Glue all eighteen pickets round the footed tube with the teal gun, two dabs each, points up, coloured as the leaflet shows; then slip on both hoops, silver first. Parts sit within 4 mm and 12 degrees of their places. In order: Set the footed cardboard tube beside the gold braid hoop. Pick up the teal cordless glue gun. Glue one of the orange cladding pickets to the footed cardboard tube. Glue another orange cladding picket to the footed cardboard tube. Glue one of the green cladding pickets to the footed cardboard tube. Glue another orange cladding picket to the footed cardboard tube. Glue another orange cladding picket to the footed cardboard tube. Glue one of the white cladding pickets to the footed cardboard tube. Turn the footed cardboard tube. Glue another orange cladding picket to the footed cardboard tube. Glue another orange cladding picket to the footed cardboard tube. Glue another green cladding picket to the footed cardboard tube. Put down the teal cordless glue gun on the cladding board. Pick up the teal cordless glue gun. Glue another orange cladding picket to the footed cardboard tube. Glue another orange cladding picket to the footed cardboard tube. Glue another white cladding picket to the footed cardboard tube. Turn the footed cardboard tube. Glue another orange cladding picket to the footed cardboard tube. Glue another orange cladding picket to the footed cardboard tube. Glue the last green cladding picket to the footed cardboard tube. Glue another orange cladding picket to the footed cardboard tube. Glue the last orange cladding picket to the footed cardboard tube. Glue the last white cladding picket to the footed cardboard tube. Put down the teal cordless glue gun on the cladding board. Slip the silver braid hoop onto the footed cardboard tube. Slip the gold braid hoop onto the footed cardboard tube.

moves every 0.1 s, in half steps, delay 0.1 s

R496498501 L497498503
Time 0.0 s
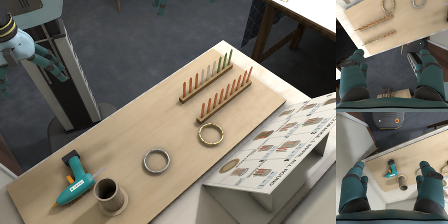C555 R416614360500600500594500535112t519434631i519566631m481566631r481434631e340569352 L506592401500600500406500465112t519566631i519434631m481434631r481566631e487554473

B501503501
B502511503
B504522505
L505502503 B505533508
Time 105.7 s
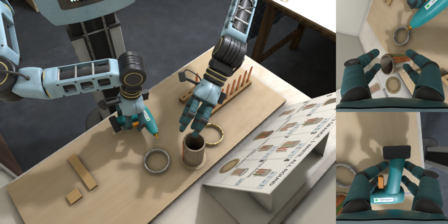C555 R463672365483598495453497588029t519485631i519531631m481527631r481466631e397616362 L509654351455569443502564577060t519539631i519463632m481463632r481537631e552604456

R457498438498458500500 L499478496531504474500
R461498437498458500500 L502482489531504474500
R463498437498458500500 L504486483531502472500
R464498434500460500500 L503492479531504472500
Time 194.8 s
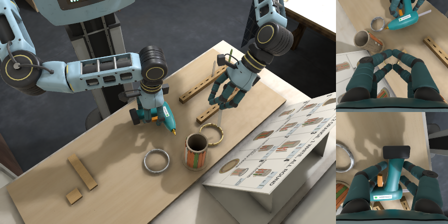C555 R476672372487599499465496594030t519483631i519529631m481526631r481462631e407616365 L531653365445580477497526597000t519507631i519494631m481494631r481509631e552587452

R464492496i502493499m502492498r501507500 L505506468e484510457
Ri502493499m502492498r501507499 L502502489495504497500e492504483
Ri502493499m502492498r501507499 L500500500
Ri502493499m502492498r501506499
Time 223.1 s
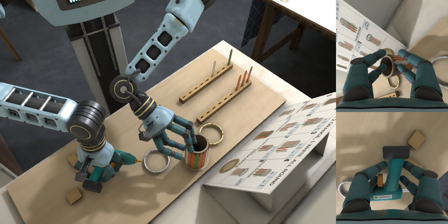C555 R448671325492599489403494522030t519483631i519529631m481526631r481462631e381606356 L506656335568558456431572489024t519520631i519480631m481480631r481520631e514589411

Ri502494499m503492498
Ri502494499m503492498
Ri502494499m503492498
Ri502494499m503492498 L497492505500504502500t500496500i500504500m500504500r500496500
Ri502494499m503492498 L492472508502510508500
Ri502494499m503492498 L495458522506518515500t500496500m500504500r500496500
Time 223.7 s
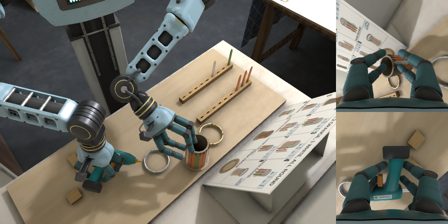C555 R448671325492599489403494522030t519483631i519529631m481526631r481462631e381606356 L506655335567559455431572490021t519518631i519482631m481482631r481519631e515588412

Ri502494499m503492498 L517462547507526521500i500502499m500503499r500497499
Ri502494499m503492498 L541478571510530526500i500501500m500501500r500498500e611458579
Ri502494499m503492498 L561490584511532528500t500498499i500503499m500503499r500497499e620466602
Ri502494499m503492498 L566496589511534528500t500499501i500500501m500500501r500499501e613474617
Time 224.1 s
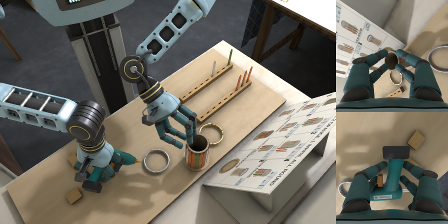C555 R448671325492599489403494522030t519483631i519529631m481526631r481462631e381606356 L509650343552568449422563505015t519516631i519484630m481485630r481516630e532580424

Ri502494499m503492498 L566498589511534528500t500499500i500501500m500502500r500498500e604484632
Ri502494499m503492498 L564500590511534528500t500500501i500500501m500499501r500501501e590496639
Ri502494499m503492498 L563500588511532528500e575502645
R505496505i502494499m503492498 L563500588511532528500r500501500e559508649
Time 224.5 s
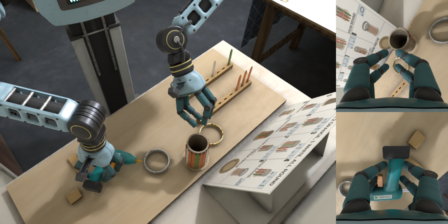C555 R448671326492599489403494522030t519483631i519529631m481526631r481462631e381606356 L518650356532577445416550522013t519515631i519485630m481486631r481514631e546578441

R526496515i502494499m503492498 L563498588511532528500
R553494527i502494499m503492498 L563498586511534530500
R581490539i502494499m503492498 L565500586511534528500e517540634
R599488545i502494499m503492498 L567500585511534528500
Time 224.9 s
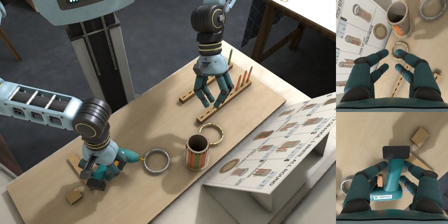C555 R452670327492599489403494522030t519483631i519529631m481526631r481462631e384606357 L529650371508584447416534542013t519515631i519485631m481485631r481515631e554580467

R609488545i502494499m503492498 L569502587511534528500
R603492538i502494499m503492498 L567500585511534528500
R587494521i502494499m503492498 L565500584509534529500
R561494506i502494499m503492498 L560498581509532529500
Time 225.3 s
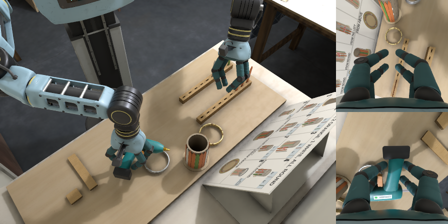C555 R472669335491599490403493522030t519483631i519529631m481526631r481462631e405606361 L541651387480587454423515562013t519515631i519485631m481485631r481515631e554588489

R533496499i502494499m503492498 L554498574508530527500
Ri502494499m503492498 L543498562507524521500
Ri502494499m503492498 L525498537505516513500
Ri502494499m503492498
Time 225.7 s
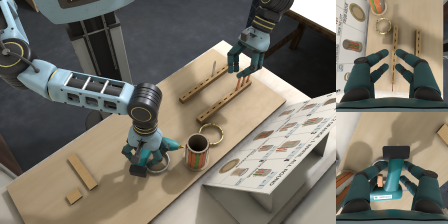C555 R478669335491599489403494522030t519483631i519529631m481526631r481462631e410605363 L550651398462584462432503573013t519515631i519485631m481485631r481515631e553589493

Ri502494499m503492498
Ri502494499m503492498
Ri502494499m503492498
Ri502494499m503492498 L499498502
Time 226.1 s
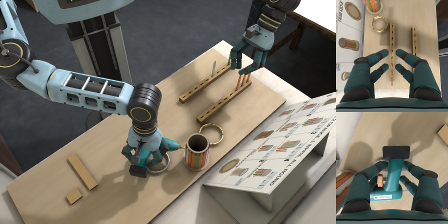C555 R478669335492599489403494522030t519483631i519529631m481526631r481462631e410605363 L551651400459584464434500576013t519515631i519485631m481485631r481515631e553589493

Ri502494499m503492498
Ri502494498m503492497r501506499 L496498501
R496498499500500500500i502494498m503492497r501506499
Ri502494499m503492498
Ri502494499m503492498
Ri502494499m503492498 L497498503
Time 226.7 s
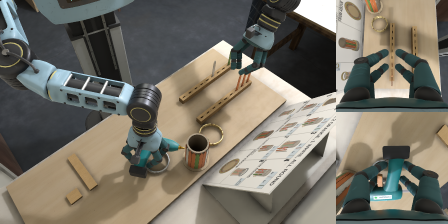C555 R478669334491599489403494522030t519483631i519529631m481526631r481462631e410605363 L551651400459584464434500575013t519515631i519485631m481485631r481515631e553589493

R497496503i502493499m503492498
Rt499506498i502492499m503491498r501507500
Rt499509496i502486497m503485496r501514498
Rt500512496i502483496m503482495r501518498
Ri502483496m503481495r501517498
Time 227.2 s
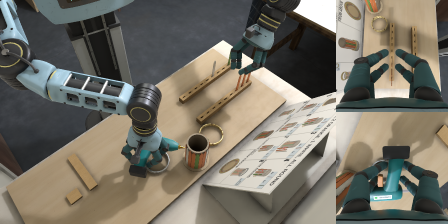C555 R478669335491599489403494522029t518484631i519528631m481525631r481464631e410605363 L551651400459584464434500575013t519515631i519485631m481485631r481515631e553589493

Ri502483496m503481494r501514498
Rt500512496i502483496m503482494r501512498
Ri502484496m503482494r501512498
Rt500511496i502484496m503482494r501512498
Rt500510496i502485496m503483495r501511498
Rt500509497i502488497m503486496r501508499 L496506501
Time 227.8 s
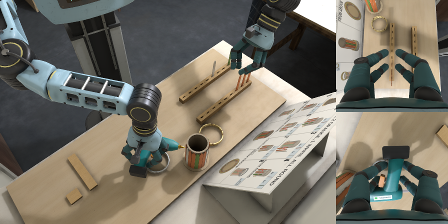C555 R478669335491599489403494522028t519483631i519528631m481525631r481466631e410605363 L551651400459584464434500575013t519515631i519485631m481485631r481515631e553589493

Rt500507498i502490498m503488497r501506499 L496516501
Ri502491498m503489497r501505499 L496528501
R496500501t499506498i502492498m503490497r501506499 L498534500
R497516503i502493499m503491498r501506500 L497534503
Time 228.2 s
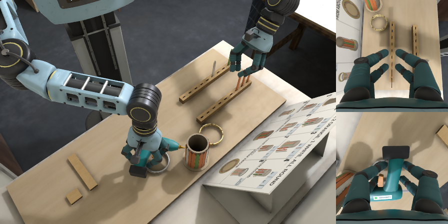C555 R478669335491599489403494522029t519483631i519528631m481525631r481463631e410605363 L551655400458584464435500576013t519515631i519485631m481485631r481515631e553589492

R497538503i502493499m503492498r501506500 L499528502
R497538503t500505499i502494499m503492498r501506500 L497518503
R497524503i502493499m503492498
Ri502494499m503492498r501506499
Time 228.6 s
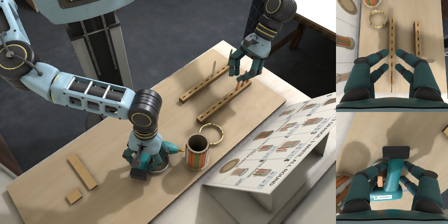C555 R478675335491599489403494522030t518483631i519529631m481526631r481462631e410607364 L551659400458584464434500575013t519515631i519485631m481485631r481515631e554590491

Rt500505498i502494499m503492498r501506499
Ri502494499m503492498r501506499
Ri502494499m503492498
Ri502494499m503492498
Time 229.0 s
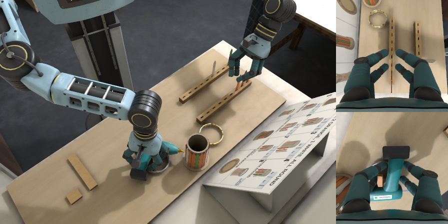C555 R478675335491599489403494522030t518483631i519529631m481526631r481462631e410608364 L551659400459584464434500575013t519515631i519485631m481485631r481515631e554590491

Ri502494499m503492498
Ri502494499m503492498 L496498499
Ri502494499m503492498
Ri502494499m503492498
Ri502494499m503492498
Ri502494499m503492498
Ri502494499m503492498
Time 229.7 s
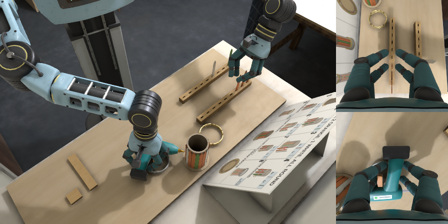C555 R478675335491599489403494522030t518483631i519529631m481526631r481462631e410608364 L551659400459584464434500576013t519515631i519485631m481485631r481515631e554590491

Rt500507498i502490498m503489497r501510499 Lt500494500i500505500m500505500r500496500
Rt500512496i502483496m503482495r501517498
Ri502483496m503482495r501518498 Lt500494500i500505500m500506500r500496500
Ri502483495m503482494 Lt500494500i500505500m500506500r500496500
Ri502484495m503482494r501513497 Li500505500m500505500r500496500
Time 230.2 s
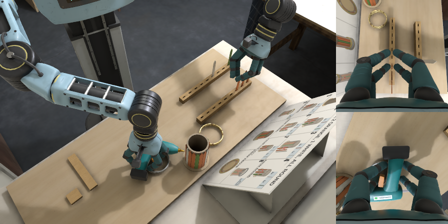C555 R478675335491599489403494522028t519483631i519528631m481525631r481466631e410608364 L551659400459584464434500576000t519507632i519491631m481491631r481511631e554590491

Ri502484496m503482494r501512498 Li500505500m500505500r500496500
Ri502484496m503482494r501512498 Lr500495500
Ri502484496m503482494r501512498 Lt499496498i500504498m500504498r500497499
Ri502484496m503482494r501512498 Lt499495498i500505497m500506497r500496498
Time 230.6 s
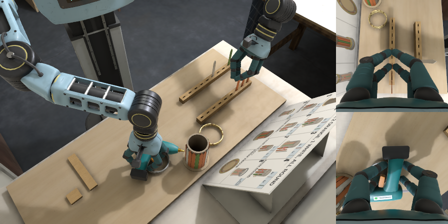C555 R478675335491599489403494522028t519483631i519528631m481525631r481466631e410608364 L551659400459584464434500576000t519506632i519493632m481493632r481509632e554590491

Ri502484496m503482494r501512498 Li500505497
Ri502484496m503482494r501512498
Ri502484496m503482494r501512498 Lt500496498m500505498
Ri502484496m503482494r501512498
Rt500509497i502487497m503485496r501509499 L497488503
Rt500508497i502489497m503487496r501507499 L497466503
Rt500507498i502491498m503489497r501505499 L489442496500496498500t500497498i500505498
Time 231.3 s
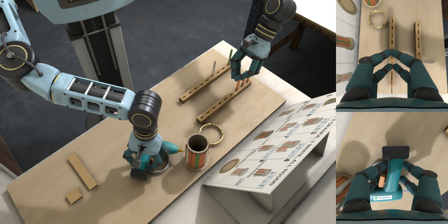C555 R478675335491599489403494522028t519483631i519528631m481525631r481466631e410608364 L551659400459584464434500576000t518505631i519492631m481494631r481509631e554590491

Rt500506498i502492498m503490497r501506499 L467430483496486493500
Ri502493498m503491497r501506499 L443438466495476489500
Ri502493499m503492498 L418464447493468487500
R488496503500502500500t500505499i502493499m503492498r501506500 L403490436493466487500t500497499i500504498
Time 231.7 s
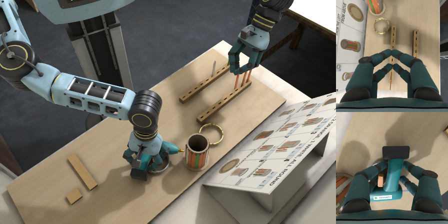C555 R478675335491599489403494522029t519483631i519528631m481525631r481463631e410608364 L547649398464585460430503571000t518505631i519492631m481494631r481509631e553589494

R467496508500506500500i502493499m503492498 L395506430491466488500
R439496512500508500500i502493499m503492498 L395512428491468488500e513484425
R412492510500512500500i502494499m503492498 L393512428491468488500e513480407
R395486506500514500500i502494499m503492498 L391512429491468488500e508478385
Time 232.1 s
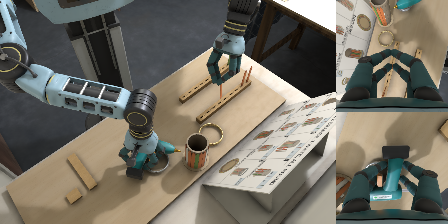C555 R472675336491599489403494525030t519483631i519529631m481526631r481462631e401608360 L529649384482585451416513553000t518505631i519492631m481494631r481509631e555586483

R387480499502516500500i502494499m503492498 L391512429491466486500e500484369
R392478496502514500500i502494499m503492498 L395512428491466486500t500498499e486490351
R406482495502512501500i502494499m503492498r500506499 L397512425491466486500e472496342
R429486496502510501500i502494499m503493498 L404514430491470488500i500504498e459506349
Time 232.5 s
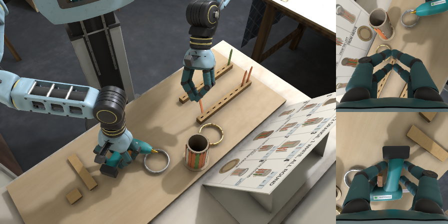C555 R454672336491599489406495533030t519483631i519529631m481526631r481462631e383607357 L512651371500583445409522535000t518505631i519492631m481494631r481509631e553584459

R459492499i502494499m503493498 L416512439491474490500e454510371
Ri502494499m503493498 L437508457492480494500e457510405
Ri502494499m503492499 L464504478495488495500
Ri502494499m503492499
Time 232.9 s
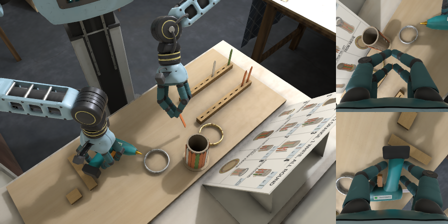C555 R447671335490599491407494536030t519483631i519529631m481526631r481462631e378606357 L498653361512581442406529520000t518505631i519492631m481494631r481509631e546585440

Ri502494498m503492498 L496500501
Ri502493499m503492498
Ri502493499m503492498
Ri502493499m503492498
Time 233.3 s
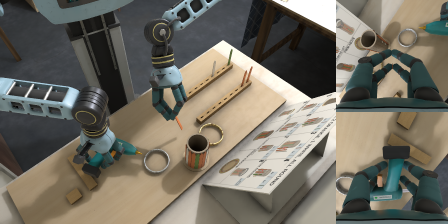C555 R447671336490599491407494536030t519483631i519529631m481526631r481462631e378606357 L497653360514580442406529518000t518505631i519492631m481494631r481509631e546586439

Rt499505498i502493499m503492498
Ri502493499m503492498
Ri502493499m503492498
R500496502i502493499m503492498 L501500504i500503499
Ri502494499m503492498
R500498502i502494499m503492498 L501500504
Ri502493499m503492498 Li500503498
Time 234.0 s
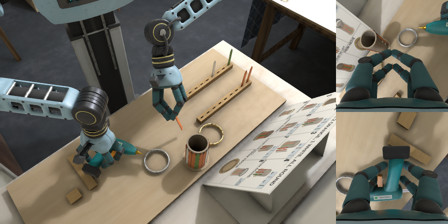C555 R447671336490599491407494536030t518483631i519529631m481526631r481462631e378606357 L497653361514580442406529518000t518505631i519492631m481494631r481509631e546586440

Ri502493499m503492498
Ri502493499m503492498
Ri502493499m503492498 L500498500t500498499
Ri502494499m503492498 L504502481
Ri502494499m503492498 L507508457498500500500
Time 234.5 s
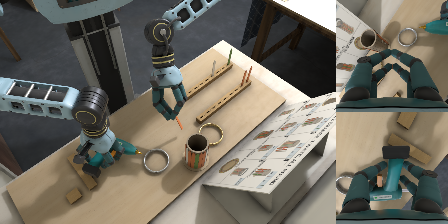C555 R447671336490599491407494536030t518483631i519529631m481526631r481462631e379606357 L498653360514580442406529518000t518505631i519492630m481494631r481509631e546586440

Ri502493499m503492498 L507514433
Ri502493499m503492498 L502516421
Ri502493499m503492498 L501516426e469512454
Ri502493499m503492498 L502512436e471508462
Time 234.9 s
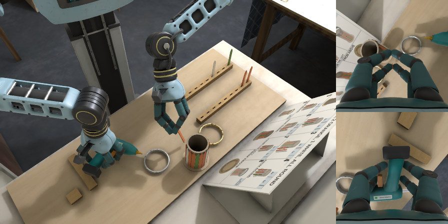C555 R447671336490599491407494536030t518483631i519529631m481526631r481462631e379606357 L499656349514580442406529518000t518505631i519492630m481494631r481509631e543588435

Ri502493499m503492498 L502510454e477506472
Ri502493499m503492498 L503508470
Ri502493499m503492498 L504506483
Ri502493499m503492498 L504506491
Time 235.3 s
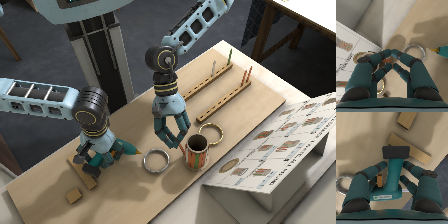C555 R447671336490599491407494536030t518483631i519529631m481526631r481462631e378607357 L499658340514580441406529518000t518505631i519492630m481494631r481509631e538589429

Ri502493499m503492498
Ri502493499m503492498 L500504500
Ri502493499m503492498 L497502503499500494500t500502499i500500499m500501498r500498498
Ri502493499m503492498 L493500504499500486500t500510500i500493500m500494499r500505499
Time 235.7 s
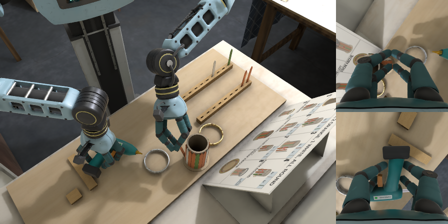C555 R447671336490599491407494536030t518483631i519529631m481526631r481462631e378607357 L500659340514580441406530518000t518506631i519492630m481494631r481509631e538590429

Ri501493499m503492498 L491498504496500472500t500516501i500487501m500487500r500510500
Ri501493499m503492498 L490496502493500463500t500514501i500487502m500487501r500511501
Ri501493499m503492498 L491494504492500455500i500492501e460494460
Ri501493498m503492498 L491492504491500453500t500502500r500504500e456494459
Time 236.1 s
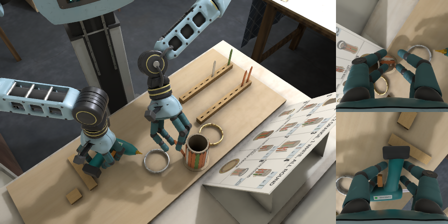C555 R447671336490599491407494536030t518483631i519529631m481526631r481462631e379607357 L499659340526575439412545517024t518520631i519480631m481483631r481518631e535589426

Ri501493498m503492498 L493492504491500451500i500499500m500498500e452494460
Rt500504499i501493499m503492498 L497492503491498453500e453498464
Ri501494499m503492498 L508490500494498464500i500501500
Ri501494499m503492498 L520490499
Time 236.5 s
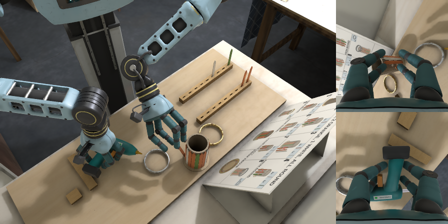C555 R447671336490599491407494536030t518483631i519529631m481526631r481462631e379607357 L499657340547560435430570514026t518521631i519479631m481480631r481520631e526588418

Rt500505499i501494499m503492499 L530492497499500494500t500499500
Ri501494499m503492499 L531494499
Ri501494498m503492498 L524496498
Ri501493499m503492498 L516498500
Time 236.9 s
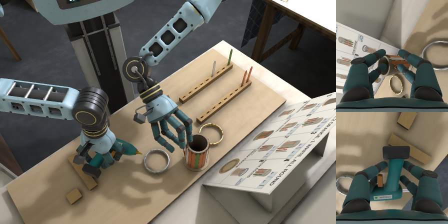C555 R447671336490599491407494536030t518483631i519529631m481526631r481462631e378607357 L503656339549558435432572514025t518520631i519480631m481480631r481520631e528588419

Ri501493499m503492498 L508498500
Ri501493499m503492498 L504498501
Rt500505498i501493499m503492498 L504498501
Ri501493499m503492498 L506498501
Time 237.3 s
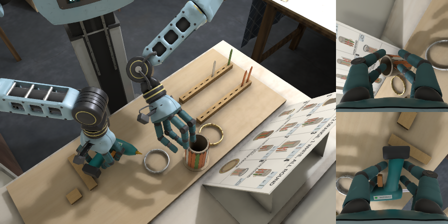C555 R447671335490599491407494536030t518483631i519529631m481526631r481462631e378607357 L505656339549558435432572514024t518520631i519480631m481480631r481520631e528588420

Ri501493499m503492498
Rt500504499i501493499m503492498
Ri501493499m503492498
Ri501493499m503492498
Ri501493499m503492498
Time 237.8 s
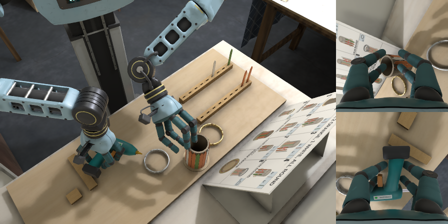C555 R447671335490599491407494536030t519483631i519529631m481526631r481462631e378607357 L505656338549558435432572514024t518520631i519480631m481480631r481521631e529587420

Ri501494499m503492498 L499498504t500496500i500504500m500504500r500497500
Ri501494499m503492498 L493482512501504504500t500495500i500505500m500505500r500496500
Ri501494499m503492498 L487462522504508509500r500496500e518470516
Ri501494499m503492498 L502458551508514515500t500498499i500503499m500503499
Ri501494499m503492498 L526468584513518520500t500499500i500501500m500501500r500498500
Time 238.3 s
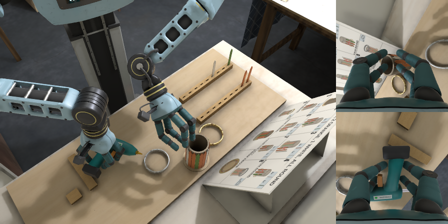C555 R447671335490599491407494536030t519483631i519529631m481526631r481462631e378607357 L504653340546560435431570515016t518516631i519484631m481484631r481517631e530586421

Ri501494499m503492498 L550484611514520524500i500501500e597470619
Ri501494499m503492498 L561494621514522525500e597478644
Ri501494499m503492498 L564498625515522527500e585486661
Ri501494499m503492498 L561500623517522527500
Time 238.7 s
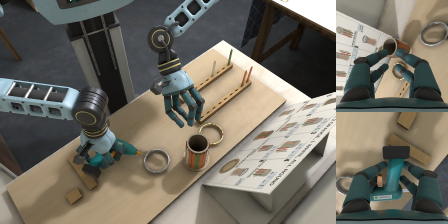C555 R447671336490599491407494536030t519483631i519529631m481526631r481462631e378607357 L510650356531569435425560528014t518515631i519485631m481485631r481516631e545580439

Ri501494499m503492498 L559500624517522527500e549522686
R500498502i502494499m503492498 L559500622517522527500e529542695
R517494512500504500500i502494499m503492498 L561500621517522527500e506556696
R543490527498508500500i502494499m503492498 L563498621514524525500
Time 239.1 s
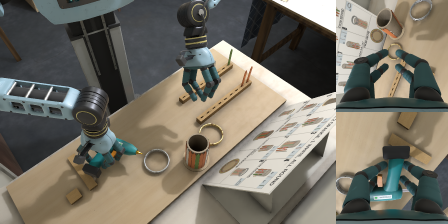C555 R447671336490599491407494536030t519483631i519529631m481526631r481462631e379607357 L521650377511579439422544544014t518515631i519485631m481485631r481515631e555582471

R572486545498514500500i502494499m503492498 L563498621514524525500
R595484556500518500500i502494499m503492498 L563500621514522525500
R608482559500522500500i502494499m503492498 L563500621517522527500e443546618
R612482556500522500500i502494499m503492498 L561500621517522527500
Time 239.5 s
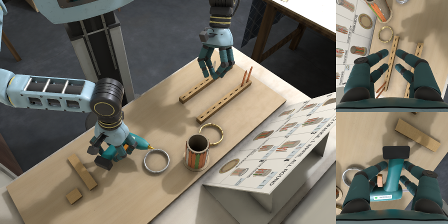C555 R458669342488599491410493543030t519483631i519529631m481526631r481462631e389607357 L531650398490584446423528557013t518515631i519485631m481485631r481515631e550591502

R598486535500516498500i502494499m503492498 L559500620515524527500
R578490509i502494499m503492498 L558500618514524525500
R547496491i502494499m503492498 L552500607514522524500
Ri502494499m503492498 L544498591513518520500
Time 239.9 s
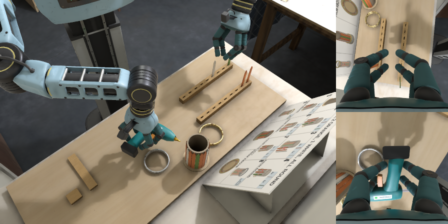C555 R477667348487599493415493552030t519483631i519529631m481526631r481462631e409606363 L543651421468585457430509570013t518515631i519485631m481485631r481515631e539598519

R503498495i502494499m503492498 L526498560509512514500e493508506
Ri502494499m503492498 L514498532
Ri502494499m503492498
Ri502494499m503492498 L499500504
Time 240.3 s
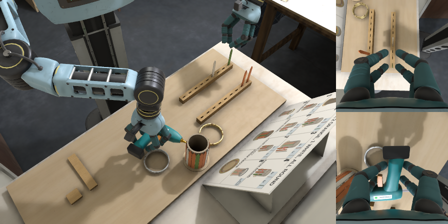C555 R479667347488599493415493552030t519483631i519529631m481526631r481462631e410606363 L548650431459584464434500575013t518515631i519485631m481485631r481515631e537599520

Ri502494499m503492498
Ri502494499m503492498
Ri502494499m503492498
Ri502494499m503492498
R496498499i502494499m503492498 L496498499
Ri502494499m503492498
Ri502494499m503492498
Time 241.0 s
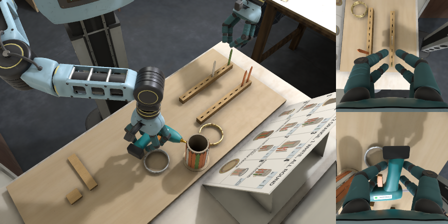C555 R479667347488599492415494552030t519483631i519529631m481526631r481462631e410606363 L548651431459584464434500575013t518515631i519485631m481485631r481515631e538599520

Ri502494499m503492498
Ri502494499m503492498
Ri502494499m503492498
Rt500507497i502490497m503488496r501510499
Rt500512496i502483496m503482494r501517498
Ri502483496m503482494r501518498
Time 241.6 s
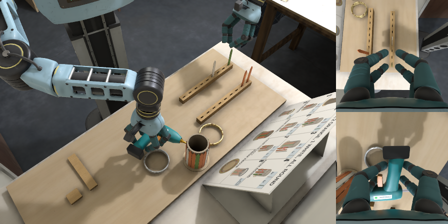C555 R479667347488599492415494552030t519483631i519529631m481525631r481462631e410606363 L548651431459584464434500575013t518515631i519485631m481485631r481515631e538599520

Ri502483496m503483495r501516498
Rt499512496i502484496m503482495r501514498
Ri502484496m503482494r501513498
Rt500511496i502484496m503482494r501513498
